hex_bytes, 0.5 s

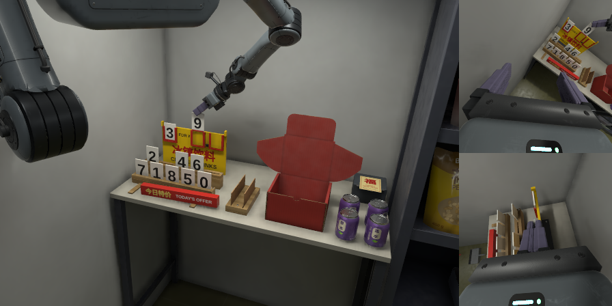R -116 440 1461, -71 66 26, 34 0 94, 4. L -457 293 926, 0 64 77, 99 -13 10, 94. Base. Camera 711, 1 39 92, 100 -4 0

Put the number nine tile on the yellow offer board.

7E080581C800800800FFF800800800800800800000800800800
